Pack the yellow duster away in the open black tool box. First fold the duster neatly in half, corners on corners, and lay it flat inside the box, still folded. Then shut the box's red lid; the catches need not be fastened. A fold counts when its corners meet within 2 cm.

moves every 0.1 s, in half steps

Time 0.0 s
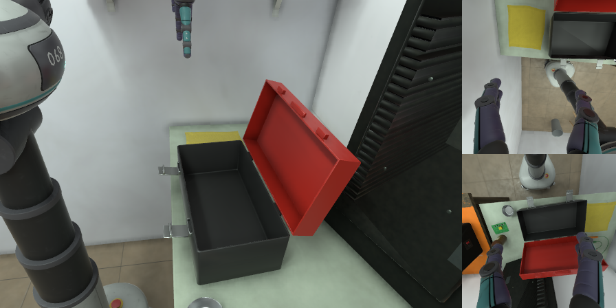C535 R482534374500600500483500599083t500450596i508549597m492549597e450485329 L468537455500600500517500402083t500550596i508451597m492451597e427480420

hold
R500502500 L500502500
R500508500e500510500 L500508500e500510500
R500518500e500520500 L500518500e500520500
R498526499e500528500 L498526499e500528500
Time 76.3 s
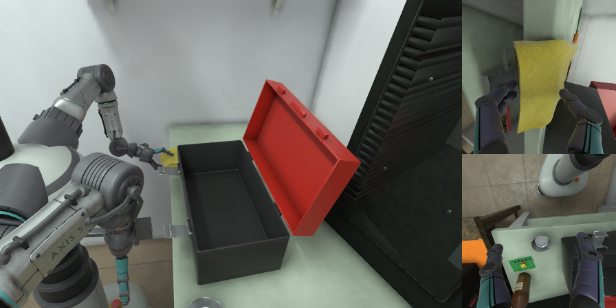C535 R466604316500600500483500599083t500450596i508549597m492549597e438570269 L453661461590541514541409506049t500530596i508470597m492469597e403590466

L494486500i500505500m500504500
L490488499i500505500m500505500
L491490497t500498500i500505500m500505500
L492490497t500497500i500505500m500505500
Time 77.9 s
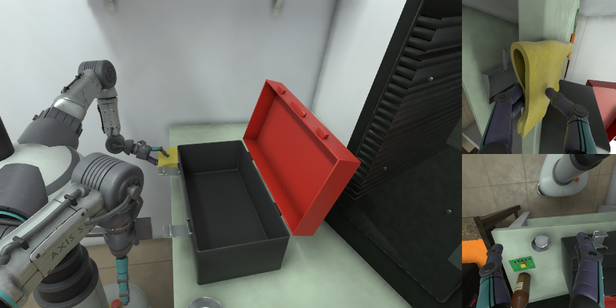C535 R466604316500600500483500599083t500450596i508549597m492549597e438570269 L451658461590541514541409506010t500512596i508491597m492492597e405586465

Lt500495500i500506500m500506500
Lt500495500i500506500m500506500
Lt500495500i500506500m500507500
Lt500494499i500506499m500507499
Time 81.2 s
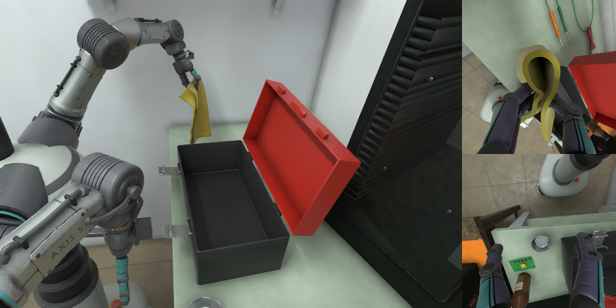C535 R466604316500600500483500599083t500450596i508549597m492549597e438570269 L478591465539592497582464456000t500507596i508497597m492498598e432550419

L519444481504534506500
L522450467506534502500
L525456453504534499500
L525462445503536497500
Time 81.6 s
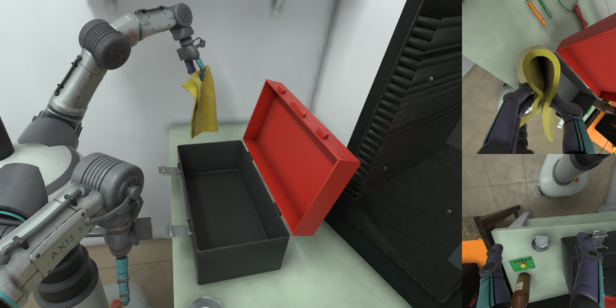C535 R466604316500600500483500599083t500450596i508549597m492549597e438570269 L483581457536593490568467435000t500507596i508497597m492498598e432550420

L527464441501536496500
L526466437501536496500
L525472435501534496500
L525480428499532496500
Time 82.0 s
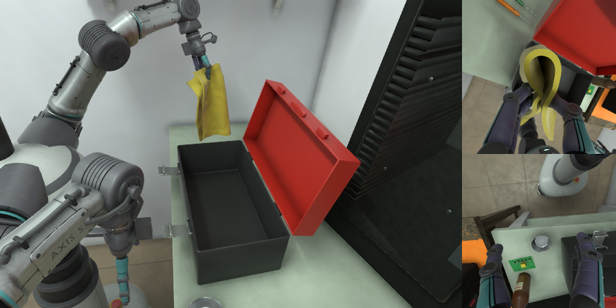C535 R466604316500600500483500599083t500450596i508549597m492549597e438570269 L488574443535592482548466419000t500507596i508497597m492499598e433550417

L526490418497528497500
L528500408495526496500
L526508401492522497500
L523514396492520497500
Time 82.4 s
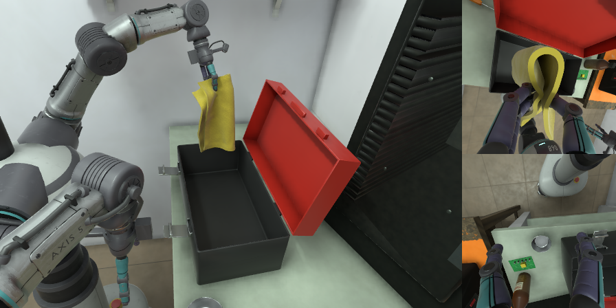C535 R466604316500600500483500599083t500450596i508549597m492549597e438570269 L494575423532590472532462413000t500507596i508497597m492499598e434550409

L523516396492520497500
L525516397491520497500
L525516397491520497500e507510473
L524518400492518497500e507508486
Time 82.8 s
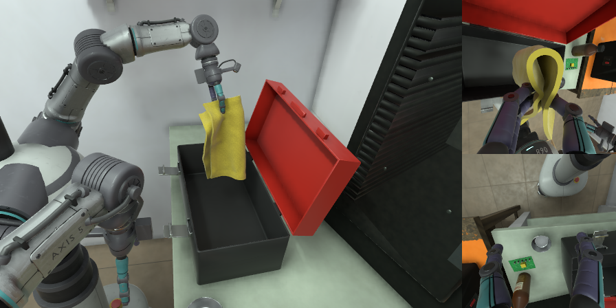C535 R466604316500600500483500599083t500450596i508549597m492549597e438570269 L500579400529588462518456412000t500507596i508497597m492499598e435551400

L523522404492516499500e509508493
L523528410489512501500e514510496
L520536418489506502500e517514500
L518540424488502504500e519518500
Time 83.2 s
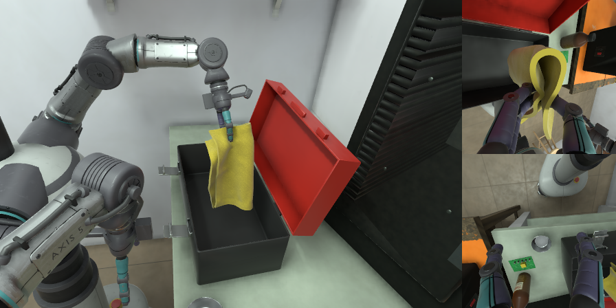C535 R466604316500600500483500599083t500450596i508549597m492549597e438570269 L504585381525585454513450414000t500507596i508498597m492499598e437554399

L518542424488502504500e525524496
L519542426488502504500e528528493
L517538434488502504500e528530493
L513532443490502503500e524530491
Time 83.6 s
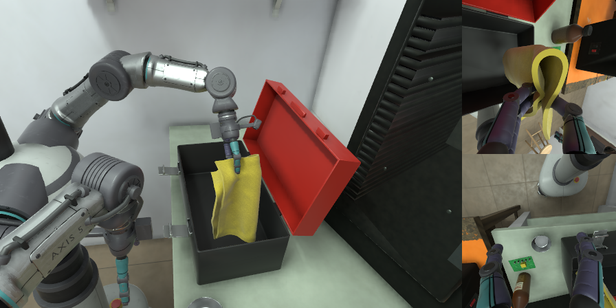C535 R466604316500600500483500599083t500450596i508549597m492549597e438570269 L508594365522582446514443419000t500507596i508498597m492499598e443560398

L510524459493500502500e518524491
L505514474e510514495
L502506488e505506498
hold
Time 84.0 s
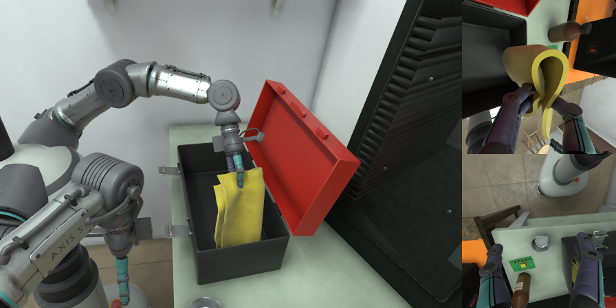C535 R466604316500600500483500599083t500450596i508549597m492549597e438570269 L509597360521580445514441420000t500507596i508498597m492499598e446563397

L500500500500502500500
hold
hold
hold
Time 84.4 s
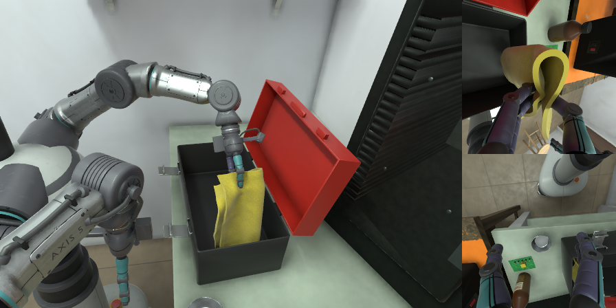C535 R466604316500600500483500599083t500450596i508549597m492549597e438570269 L509597360521581445514441420000t500507596i508498597m492499598e446563397

hold
hold
hold
hold
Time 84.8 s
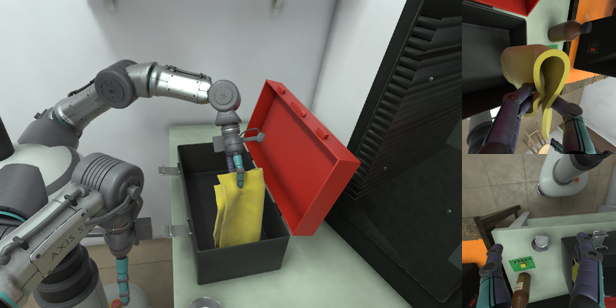C535 R466604316500600500483500599083t500450596i508549597m492549597e438570269 L509597360521581445514441420000t500507596i508498597m492499598e446563397

hold
hold
hold
hold
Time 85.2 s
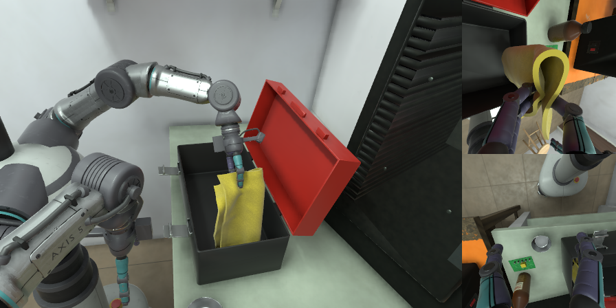C535 R466604316500600500483500599083t500450596i508549597m492549597e438570269 L509597360521581445514441420000t500507596i508498597m492499598e446563397

hold
hold
hold
hold
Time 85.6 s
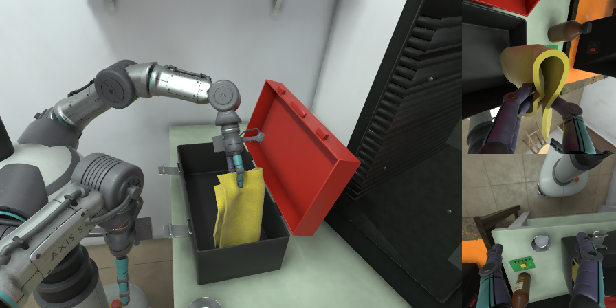C535 R466604316500600500483500599083t500450596i508549597m492549597e438570269 L509597360521581445514441420000t500507596i508498597m492499598e446563397

hold
hold
hold
hold
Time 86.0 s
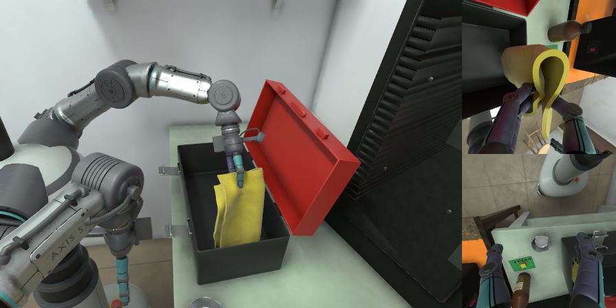C535 R466604316500600500483500599083t500450596i508549597m492549597e438570269 L509597360521581445514441420000t500507596i508498597m492499598e446563397

hold
hold
L499506502
L500516506
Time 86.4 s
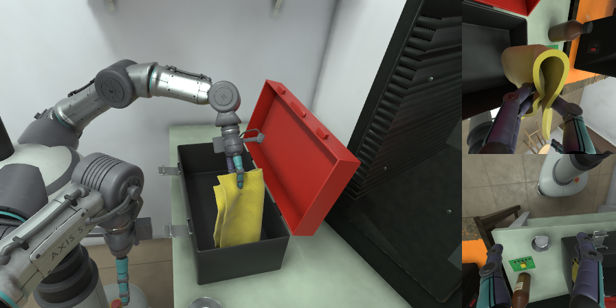C535 R466604316500600500483500599083t500450596i508549597m492549597e438570269 L509598361521581445514441420000t500507596i508498597m492499598e446563397

L499528516
L497538527501498503500
L495542539503498503500
L490542547504500501500
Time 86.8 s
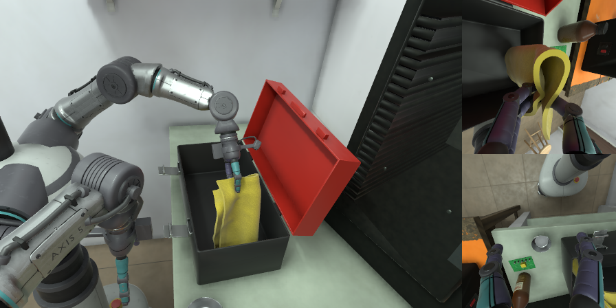C535 R466604316500600500483500599083t500450596i508549597m492549597e438570269 L509606367520582446515443419000t500507596i508498597m492499598e446562400

L489542551504500499500
L489542551506500500500
L488544553506500502500
L488548553506500502500
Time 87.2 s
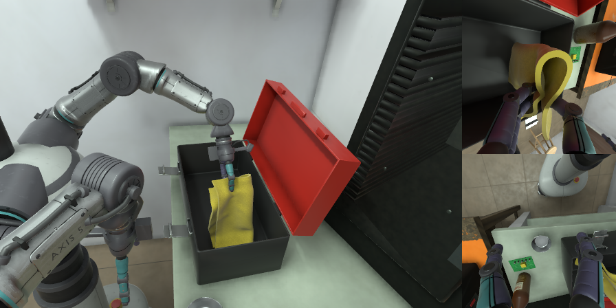C535 R466604316500600500483500599083t500450596i508549597m492549597e438570269 L506616379520584449516446417000t500507596i508498597m492499598e445561406

L488550553506500502500
L488550553508500501500
L487552555508500501500
L488552553506500502500
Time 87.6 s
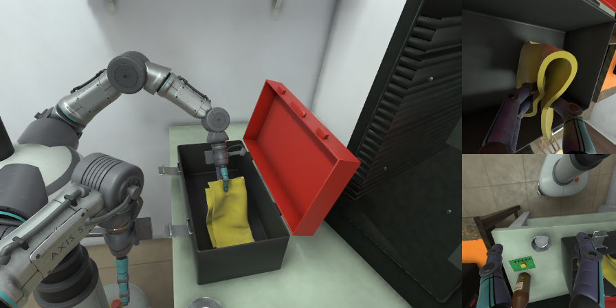C535 R466604316500600500483500599083t500450596i508549597m492549597e438570269 L503627390519586453516451415000t500507596i508498597m492499598e446563412

L491550552506498502500
L491550552508498501500
L489550549508500501500
L489550549508500503500
